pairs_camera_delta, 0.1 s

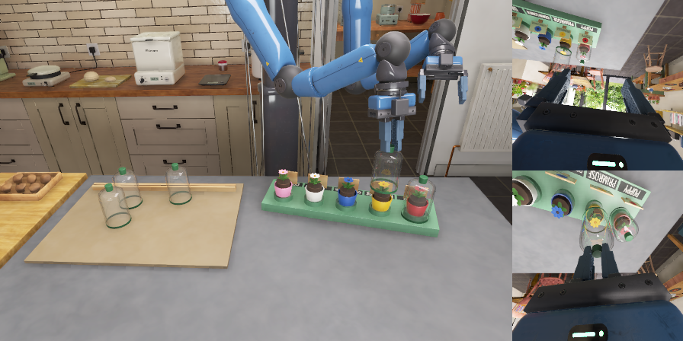R 327 -59 836, 9 96 26, 98 -12 14, 18. L 525 -206 974, -15 95 -29, 97 9 -23, 94. Base. Camera 1487, -4 -87 -50

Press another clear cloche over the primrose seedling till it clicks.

R: position x=+1 y=+21 z=+12 rotation rx=-0.1 ry=+0.0 rz=-0.1 grip=-10 | L: position x=+0 y=+0 z=+0 | base forward=+0 left=+0 turn_left=+0.0
